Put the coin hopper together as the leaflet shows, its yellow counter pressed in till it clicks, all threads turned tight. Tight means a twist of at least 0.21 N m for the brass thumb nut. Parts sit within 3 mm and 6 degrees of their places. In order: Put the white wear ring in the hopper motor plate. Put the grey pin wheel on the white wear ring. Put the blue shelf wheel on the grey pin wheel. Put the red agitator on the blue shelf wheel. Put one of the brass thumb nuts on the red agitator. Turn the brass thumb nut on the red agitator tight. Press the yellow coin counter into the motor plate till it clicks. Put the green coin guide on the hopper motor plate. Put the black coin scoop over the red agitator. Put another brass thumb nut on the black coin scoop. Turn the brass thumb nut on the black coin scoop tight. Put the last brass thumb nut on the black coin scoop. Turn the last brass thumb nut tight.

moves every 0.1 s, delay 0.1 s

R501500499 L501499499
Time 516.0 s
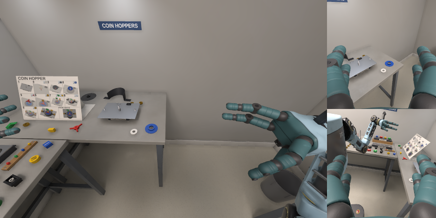C539 R540549288401512501499484599112t519434631i519566631m481566631r481434631e595612258 L393552309568507573573503432112t519566631i519434631m481434631r481566631e397608245

hold
L505497499499502497500
L512494499497505492500e500500499
L520490498494508486500e500501497
L528486497490512479500e500501496
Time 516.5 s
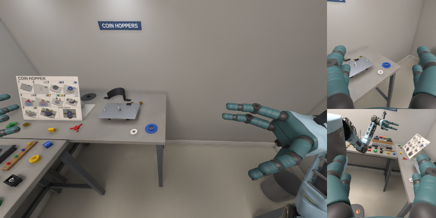C539 R540549288401513501499484599112t519434631i519566631m481566631r481434631e595612258 L396551309571505571571497429112t519566631i519434631m481434631r481566631e397608245

L535482495486517473500e500502496
L541478492480523467500e500502496
L544474488474528462500e500502495
L545471484466534457500e501502494
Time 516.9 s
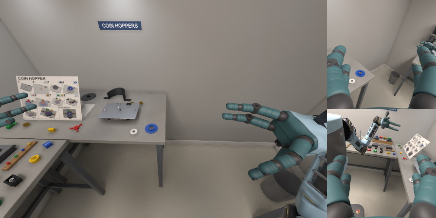C539 R540549288401513501499484599112t519434631i519566631m481566631r481434631e595612258 L408544308583491555548463421112t519566631i519434631m481434631r481566631e397608244

L542467482458541453500e501502494
L535463483450548450500e501502495
L525459489443554448500e501502497
L513457501436561446500e501501500
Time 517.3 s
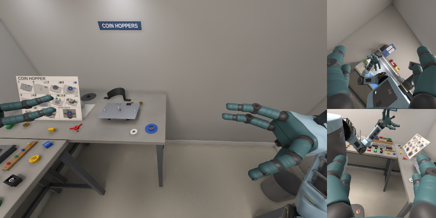C539 R540549288401513501499484599112t519434631i519566631m481566631r481434631e595612258 L422532302589462523479418446112t519566631i519434631m481434631r481566631e397609242

L501459520429567444500
L491465546424572443500
L487477574420575441500
L491497601416575439500
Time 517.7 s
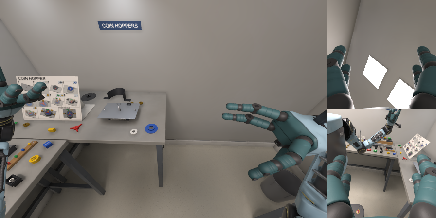C539 R540549288401513501499484599112t519434631i519566631m481566631r481434631e595612258 L422518310561422512429453552112t519566631i519434631m481434631r481566631e397608243

L502524620413573438500
L518554626412568438500
L535582618412560439500
L548604600412551442500
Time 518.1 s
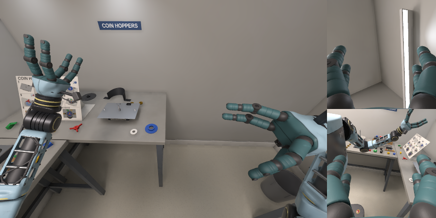C539 R540549288401513501499484599112t519434631i519566631m481566631r481434631e595612258 L422526351530424558505562578112t519566631i519434631m481434631r481566631e396604251

L555619575414540446500e497486519
L555624548417529452500e496485517
L549622524422518458500e496485515
L541612504428510466500e496485513
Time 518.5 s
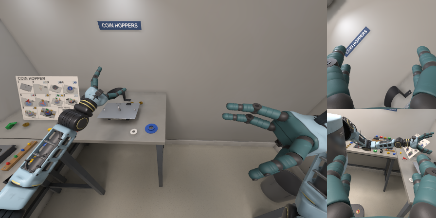C539 R540549288401512501499484599112t519434631i519566631m481566631r481434631e595612258 L440566377536484592571569484112t519566631i519434631m481434631r481566631e396600257

L532598490437504473500e496486512
L524581482447501481500e497488510
L516562480458498487500e498490508
L510543482470498491500e499493507
